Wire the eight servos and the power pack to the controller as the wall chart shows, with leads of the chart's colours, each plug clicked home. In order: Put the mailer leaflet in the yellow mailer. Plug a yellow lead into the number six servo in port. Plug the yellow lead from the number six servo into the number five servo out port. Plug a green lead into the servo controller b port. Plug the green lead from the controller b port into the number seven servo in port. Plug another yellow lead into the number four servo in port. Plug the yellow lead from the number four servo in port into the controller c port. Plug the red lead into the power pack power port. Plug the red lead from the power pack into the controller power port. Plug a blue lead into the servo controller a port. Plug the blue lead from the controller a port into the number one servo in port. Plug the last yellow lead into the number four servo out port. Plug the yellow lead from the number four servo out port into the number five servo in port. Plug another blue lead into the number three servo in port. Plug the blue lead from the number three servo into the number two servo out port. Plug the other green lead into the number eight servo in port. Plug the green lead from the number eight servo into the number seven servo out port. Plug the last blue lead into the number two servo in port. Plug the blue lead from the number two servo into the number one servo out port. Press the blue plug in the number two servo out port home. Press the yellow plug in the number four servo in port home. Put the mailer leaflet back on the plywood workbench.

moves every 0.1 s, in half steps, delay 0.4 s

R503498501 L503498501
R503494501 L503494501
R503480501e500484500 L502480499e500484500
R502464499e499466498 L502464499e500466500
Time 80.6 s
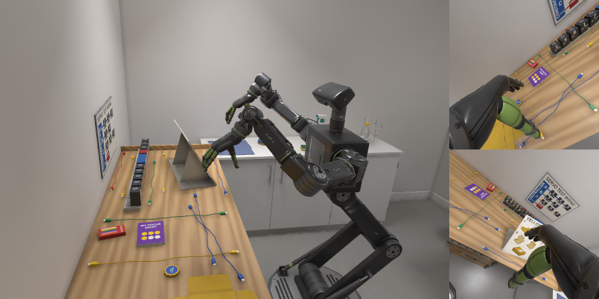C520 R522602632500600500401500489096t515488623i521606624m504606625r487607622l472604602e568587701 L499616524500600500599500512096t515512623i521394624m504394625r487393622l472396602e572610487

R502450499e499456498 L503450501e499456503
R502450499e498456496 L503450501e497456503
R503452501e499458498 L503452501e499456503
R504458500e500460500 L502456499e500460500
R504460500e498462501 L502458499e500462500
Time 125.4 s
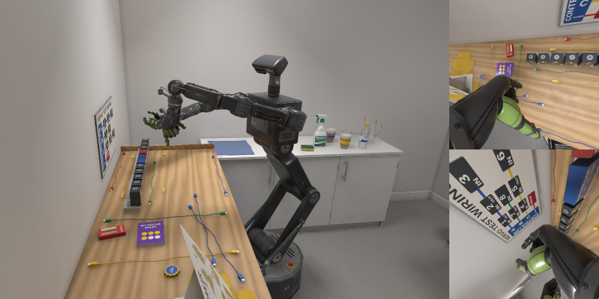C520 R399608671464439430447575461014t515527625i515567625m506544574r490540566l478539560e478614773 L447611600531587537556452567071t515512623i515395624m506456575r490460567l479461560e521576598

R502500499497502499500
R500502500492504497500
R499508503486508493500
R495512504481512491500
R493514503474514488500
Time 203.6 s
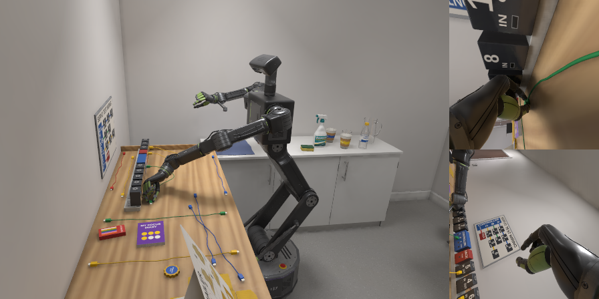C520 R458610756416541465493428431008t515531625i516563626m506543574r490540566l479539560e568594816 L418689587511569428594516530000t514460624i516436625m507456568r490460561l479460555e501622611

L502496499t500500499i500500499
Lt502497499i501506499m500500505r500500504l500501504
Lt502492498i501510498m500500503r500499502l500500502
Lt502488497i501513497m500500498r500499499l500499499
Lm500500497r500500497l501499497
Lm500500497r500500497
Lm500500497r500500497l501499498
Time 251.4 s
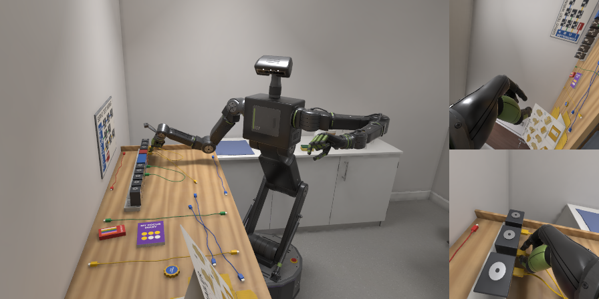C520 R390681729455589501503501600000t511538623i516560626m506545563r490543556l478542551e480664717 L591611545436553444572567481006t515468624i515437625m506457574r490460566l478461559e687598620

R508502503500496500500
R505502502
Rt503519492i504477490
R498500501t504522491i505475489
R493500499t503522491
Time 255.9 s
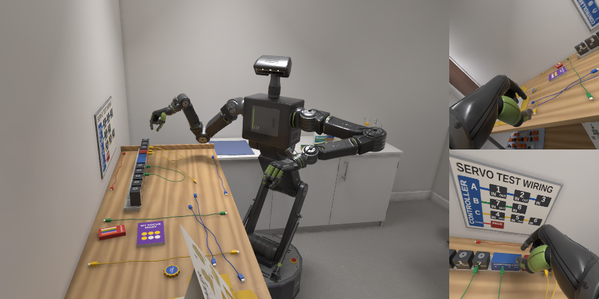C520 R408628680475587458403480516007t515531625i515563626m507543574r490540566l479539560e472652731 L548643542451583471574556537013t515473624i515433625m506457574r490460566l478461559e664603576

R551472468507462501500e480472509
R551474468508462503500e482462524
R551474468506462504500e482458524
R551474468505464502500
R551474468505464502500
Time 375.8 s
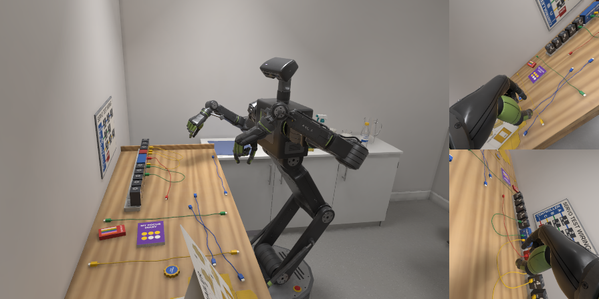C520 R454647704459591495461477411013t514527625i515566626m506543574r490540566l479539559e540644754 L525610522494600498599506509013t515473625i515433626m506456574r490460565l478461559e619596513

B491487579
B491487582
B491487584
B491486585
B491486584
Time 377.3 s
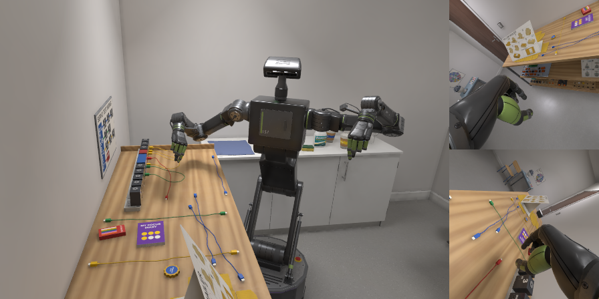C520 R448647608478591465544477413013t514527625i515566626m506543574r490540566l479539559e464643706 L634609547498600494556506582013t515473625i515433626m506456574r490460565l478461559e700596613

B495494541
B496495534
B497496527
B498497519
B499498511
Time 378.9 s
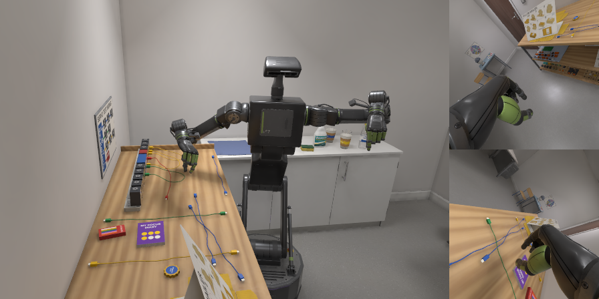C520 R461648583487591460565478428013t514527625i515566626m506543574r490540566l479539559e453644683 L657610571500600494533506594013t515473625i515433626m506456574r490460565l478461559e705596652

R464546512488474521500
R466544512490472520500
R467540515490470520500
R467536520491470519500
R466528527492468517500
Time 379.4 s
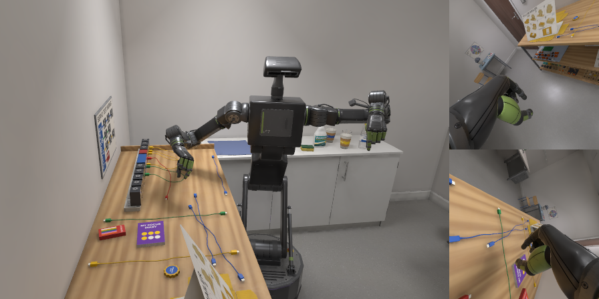C520 R453658586480584449580484442013t514527625i515566626m506543574r490540566l479539559e459649687 L657609571500600494533506594013t515473625i515433626m506456574r490460565l478461559e705596652

R466524531494468516500
R465520534494468516500
R466520536496466515500
R468524537495468513500
R471528533496472511500
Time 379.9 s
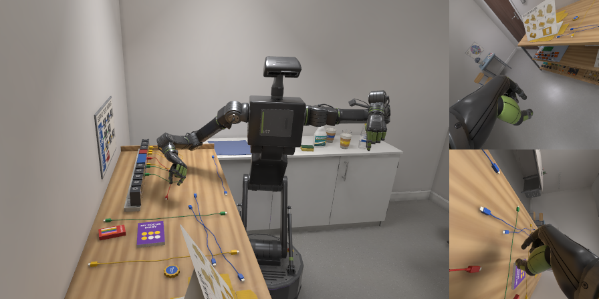C520 R444668591482576437595495468013t514527625i515566626m506543574r490540566l479539559e460649689 L657609571500600494533506594013t515473625i515433626m506456574r490460565l478461559e705596652

R478538524497478508500
R484542514498484505500
R491538504497492503500
R497528499
R501514497
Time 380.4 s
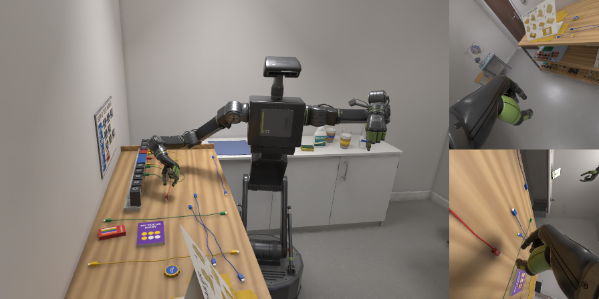C520 R436674600492571430600507495013t514527625i515566626m506543574r490540566l479539559e458647689 L657609571500600494533506594013t515473625i515433626m506456574r490460565l478461559e705596652

hold
hold
hold
hold
hold
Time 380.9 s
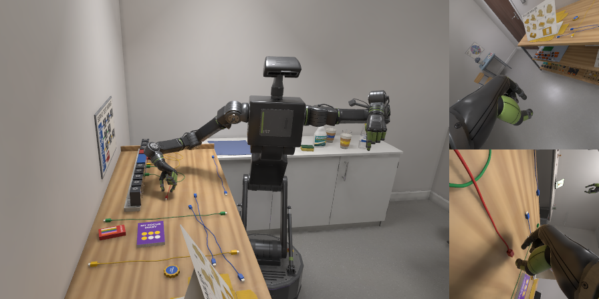C520 R434682601494569428600509500013t514527625i515566626m506543574r490540566l479539559e459649688 L657609571500600494533506594013t515473625i515433626m506456574r490460565l478461559e705596652

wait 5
R505490496499500498500 L493504494501500502500
R509478491497500497500 L486512489502502504500
R518456483490502493500 L472526478506504508500
R530438475486504489500 L459536468508504512500
R538422467481504487500e506508499 L447544461509504514500
R543412465481506487500 L440552457509504515500
R547408467480506485500 L436554457510504517500
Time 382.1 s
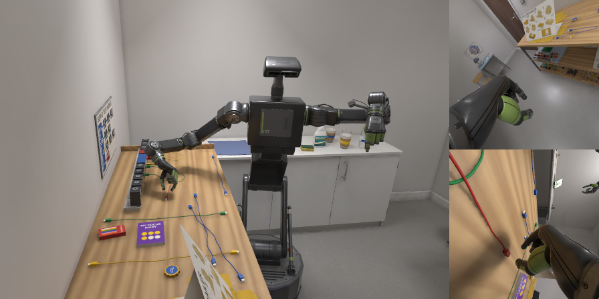C520 R437677599495567426600506499013t514527625i515566626m506543574r490540566l479539559e459649688 L654612569497600496534505594013t515473625i515433626m506456574r490460565l478461559e704597649

R547406469480506485500 L438554461510504517500
R548406471480506485500 L443548467507504515500
R550406475482506484500 L450542473506504513500
R551406481483506483500e499504489 L465530481504502509500
R551406487486506484500e496498491 L479518488503500505500
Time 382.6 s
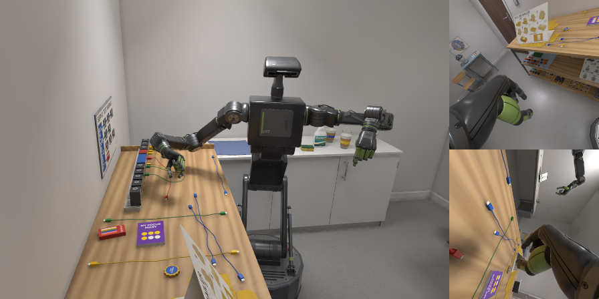C520 R448654590499554416600493494013t514527625i515566626m506543574r490540566l479539559e461652686 L637626558482598506538501593013t515473625i515433626m506456574r490460565l478461559e702600634

R555406494489504485500e493496490 L491506495
R555408501491502485500e490494489
R553416504493502485500 L501498502
R546428505494502487500
R532448503496502491500
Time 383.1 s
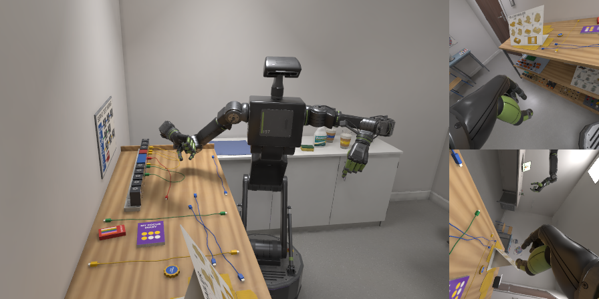C520 R462628584501542409597478491013t514527625i515566626m506543574r490540566l479539559e461652683 L629633553476596510539500592013t515473625i515433626m506456574r490460565l478461559e699603627

R519468502496500495500
R507484501497500497500
R503494501
R501498502500500500500
hold
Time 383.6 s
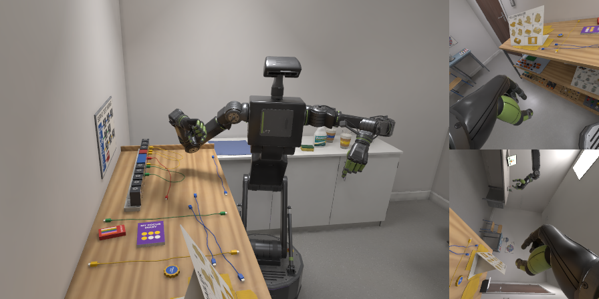C520 R472611585503538407594468490013t514527625i515566626m506543574r490540566l479539559e458650680 L629633553476596510539501592013t515473625i515433626m506456574r490460565l478461559e699603627

hold
hold
L501498502
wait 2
L501498502
B500500496
B501501489
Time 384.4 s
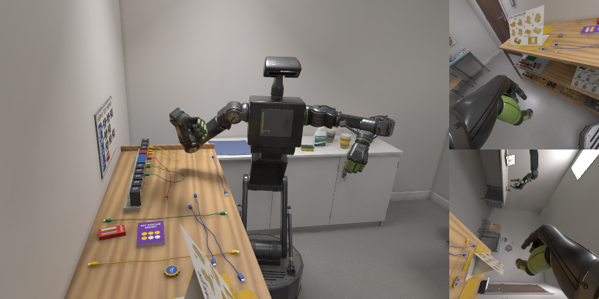C520 R472611585503537407594468491013t514527625i515566626m506543574r490540566l479539559e458650680 L629633553476596510539501592013t515473625i515433626m506456574r490460565l478461559e699603627

B502502481
B502503473
B503503465
B503504458
B504505451
B504506444
B505506438
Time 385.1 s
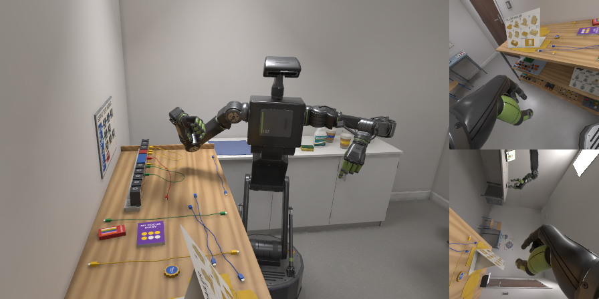C520 R469611590499537407594468486013t514527625i515566626m506543574r490540566l479539559e459650685 L623633550476596511544501590013t515473625i515433626m506456574r490460565l478461559e697603620

B506506433
B506507429
B506507425
B507507421
B507508418
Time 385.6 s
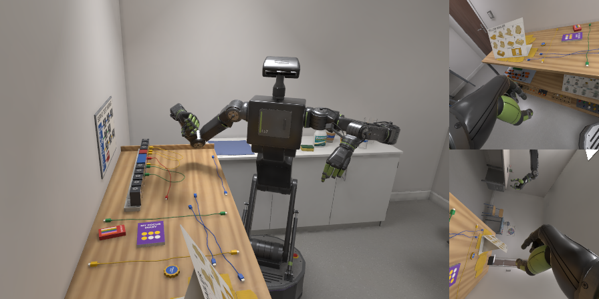C520 R458611608481537409589468468013t514527625i515566626m506543574r490540566l479539559e466650704 L602633540479596515560501580013t515473625i515433626m506456574r490460565l478461559e688603594

B507508417
B507508416
B507508416
B507508416
B507507417
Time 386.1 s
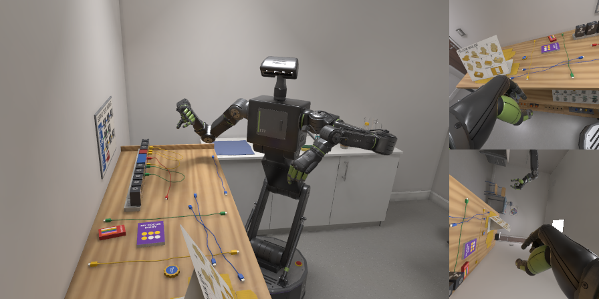C520 R448611642454537420575468442013t514527625i515566626m506543574r490540566l479539559e488650733 L563633532485596521582501557013t515473625i515433626m506456574r490460565l478461559e659603554

B507507419
B506507422
B506507426
B506507430
B505507435
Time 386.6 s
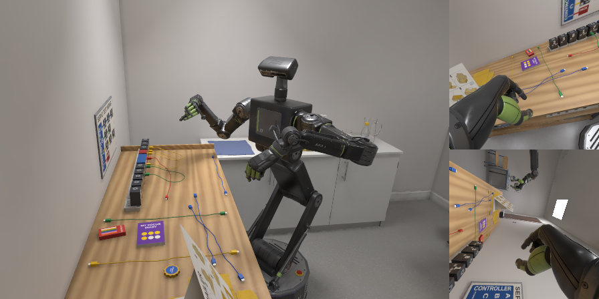C520 R449611677431537438553468422013t514527625i515566626m506543574r490540566l479539559e515650751 L525633537492596525596501529013t515473625i515433626m506456574r490460565l478461559e622603529

B505506441
B505505447
B504504454
B503504460
B502503468
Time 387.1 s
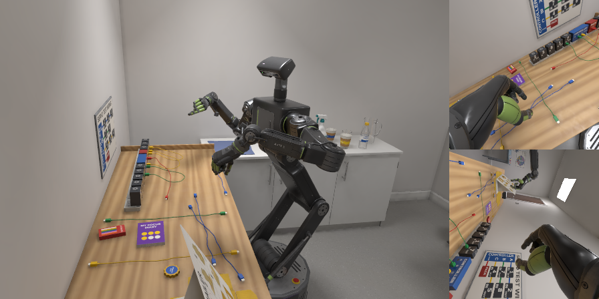C520 R457611703418537456533468411013t514527625i515566626m506543574r490540566l479539559e536650759 L497633549498596526600500505013t515473625i515433626m506456574r490460565l478461559e594603518

B502502475
B501501484
B501501492
hold
hold
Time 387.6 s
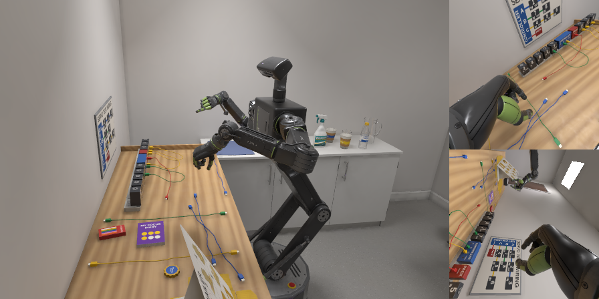C520 R466611720412537470518468407013t514527625i515566626m506543574r490540566l479539559e553650761 L480633561503596526599500489013t515473625i515433626m506456574r490460565l478461559e571603515

hold
hold
L494504505
L485512509503500501500
L466524518506500499500
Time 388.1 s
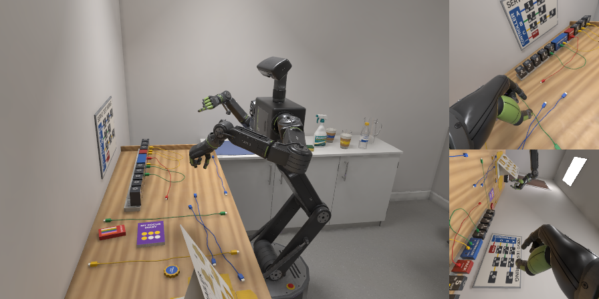C520 R468611723411537473515468407013t514527625i515566626m506543574r490540566l479539559e556650761 L477633563503596526599501486013t515473625i515433626m506456574r490460565l478461559e566603514

L453534526511500499500
L440546532513498499500
L433552536513498500500
L432556538513498500500
L434558539513496500500
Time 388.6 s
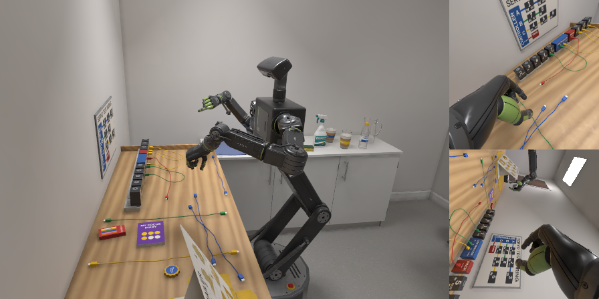C520 R468611723411537473515468407013t514527625i515566626m506543574r490540566l479539559e556650761 L471638567504595530599501486013t515473625i515433626m506456574r490460565l478461559e560606516

L437560540512494503500
L439562539512492503500
L442562540512492503500
L444564541512490503500e455534536
L450566539512490503500
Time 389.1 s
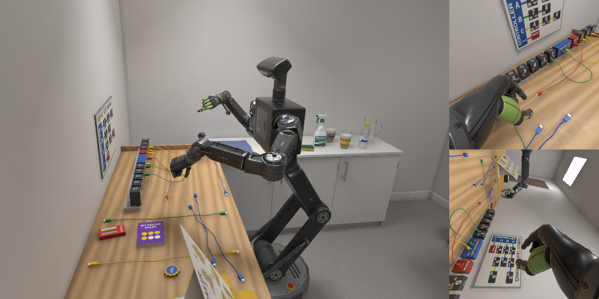C520 R468611723411537473515468407013t514527625i515566626m506543574r490540566l479539559e556650761 L452653578503591542599502489013t515473625i515433626m506456574r490460565l478461559e544616522

L455566536511492504500
L468566530508494503500
L481560520505494502500
L492546510
L499530503
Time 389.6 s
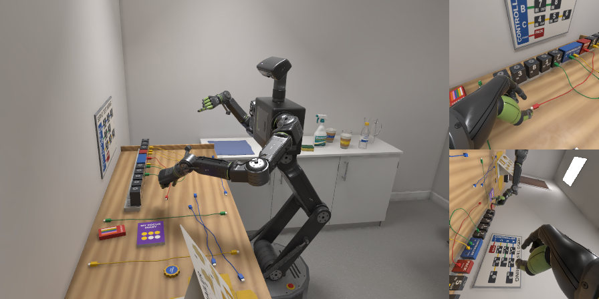C520 R468611723411537473515468407013t514527625i515566626m506543574r490540566l479539559e556650761 L437671589498585552600504496013t515473625i515433626m506456574r490460565l478461559e532627533

L502512499
hold
hold
hold
hold
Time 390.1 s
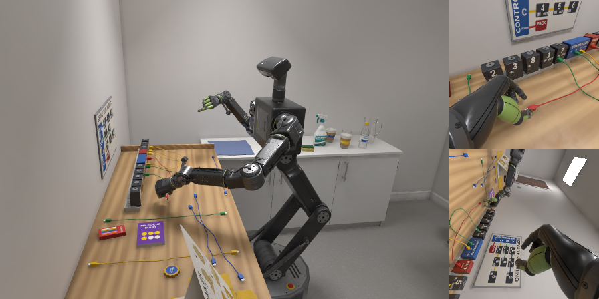C520 R468611723411537473515468407013t514527625i515566626m506543574r490540566l479539559e556650761 L434682592497584554600505499013t515473625i515433626m506456574r490460565l478461559e530632537

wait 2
L503500501
L502504504500498500500
L502510508500496500500
L503514512
L504518509501496502500
L503520507
L503520503500498500500
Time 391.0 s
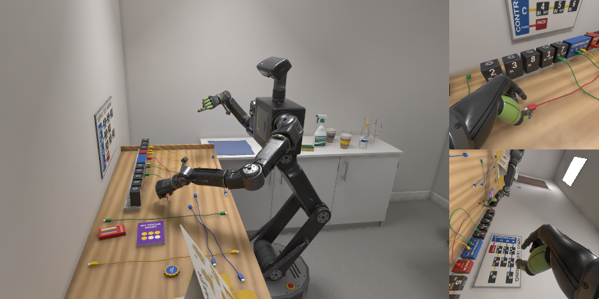C520 R468611723411537473515468407013t514527625i515566626m506543574r490540566l479539559e556650761 L434683593496584554600505500013t515473625i515433626m506456574r490460565l478461559e530633538

L503516501
L502510499
L502506499
Lt499500499
L502504499
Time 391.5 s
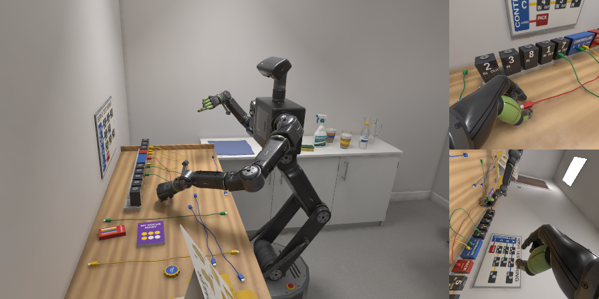C520 R468611723411537473515468407013t514527625i515566626m506543574r490540566l479539559e556650761 L434688594494584554600505502013t515473625i515433626m506456574r490460565l478461559e530635539

hold
Lt498495500i500506500
Lt498496500
Lt499495500i501506500
Lt499495500i501506500
Li501506500
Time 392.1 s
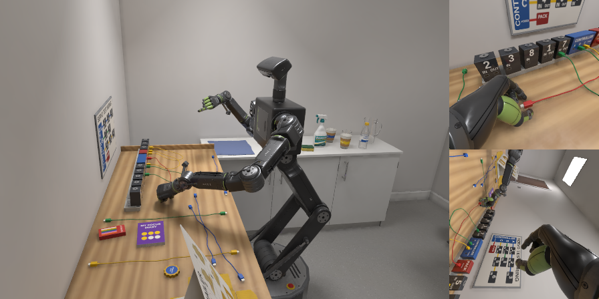C520 R468611723411537473515468407013t514527625i515566626m506543574r490540566l479539559e556650761 L434689594494584554600505502014t516474624i515434626m506456574r490460565l478461559e530636540

Lt498495500i500506500
Lt498494500i501506500
Lt499494498i501506498
Lt500485495i503515494m501500498r500499498l501500498
Lt500476490i504523488m501500497r500500497
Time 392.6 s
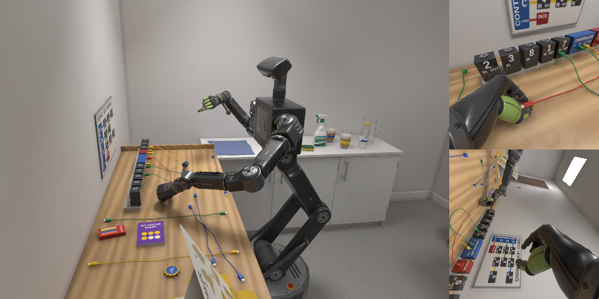C520 R468611723411537473515468407013t514527625i515566626m506543574r490540566l479539559e556650761 L434689594494584554600505502004t517469625i516443626m506456574r490460565l478461559e530636540

Lt501473489i504524488m500500497l501500497
Lt501473489i504525488m500500497r500500497
Lm500500497r500500497l500500498
Lm500500497l500500498
Lm500500497r500500497l500499498
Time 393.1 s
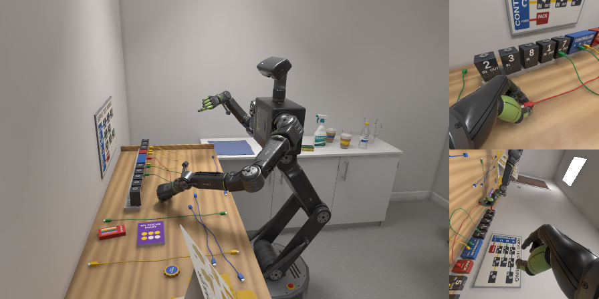C520 R468611723411537473515468407013t514527625i515566626m506543574r490540566l479539559e556650761 L434689594494584554600505502001t517466624i517446625m507456571r490460563l479461557e530636540

L502496499
L502484499m500500497r500499497l500499498
L502466499502500499500t501478491i505523489m500500497l500499498
L501444502503500497500t501485495i503516494l500499498e494472487
L499434512502502490500t500488496i502513495m500499498r500499499l500499498e483464492
L497436526503502483500m500499498e470466507
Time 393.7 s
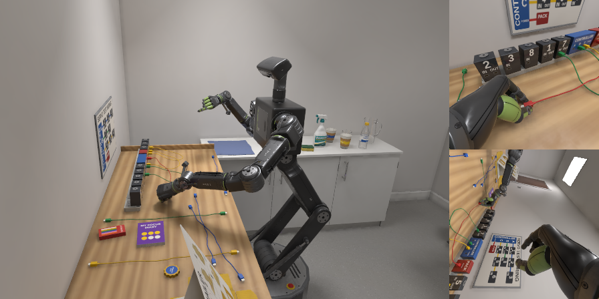C520 R468611723411537473515468407013t514527625i515566626m506543574r490540566l479539559e556650761 L434689595494584554600505502000t517466624i516445626m506456567r490460559l479460554e530636540

L495446546504502476500r499499499e458470524
L494454558504502470500r499499499
L498462567504502465500
L502464570503500463500
L507462572501500464500
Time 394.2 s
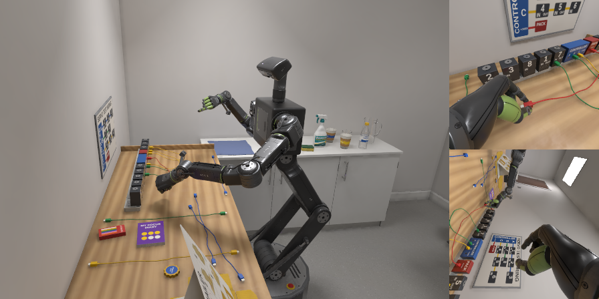C520 R468611723411537473515468407013t514527625i515566626m506543574r490540566l479539559e556650761 L434675599503583556600496502002t516467624i516445626m506455563r490459557l478458551e525628540

L511460572499500465500
L516458572498498463500
L518456573498498463500
L520458568497498466500
L521462561497500470500
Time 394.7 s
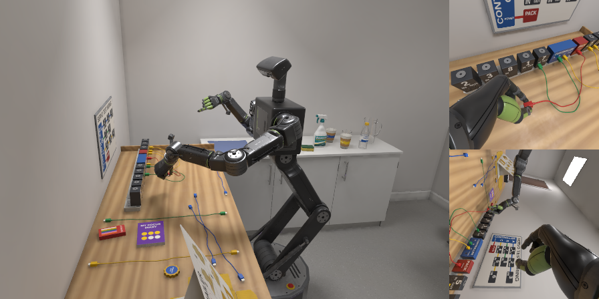C520 R468611723411537473515468407013t514527625i515566626m506543574r490540566l479539559e556650761 L435665617529576558593464501002t516467624i516445626m506455563r490458556l478458551e510620554

L519468546498500477500
L512478532500500485500
L507488515500500491500
L504494505t501487496r500499500
hold
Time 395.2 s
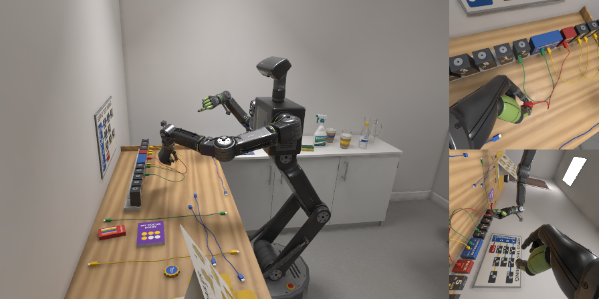C520 R468611723411537473515468407013t514527625i515566626m506543574r490540566l479539559e556650761 L440655634549566557579439503002t516467624i516445626m506455563r490458556l478458551e502614568

hold
hold
hold
hold
hold
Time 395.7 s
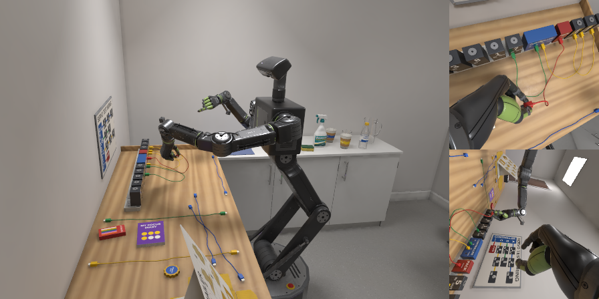C520 R468611723411537473515468407013t514527625i515566626m506543574r490540566l479539559e556650761 L441652639554562557574433503002t516467624i516445626m506455563r490457556l478458551e501612573

R500500491501498502500
R498504481504494505500 Lt502487496
R494512468508486507500
R492518453511480510500
R486524442514476516500
R485526434516472519500
R484526432517470518500
R487524433517470518500
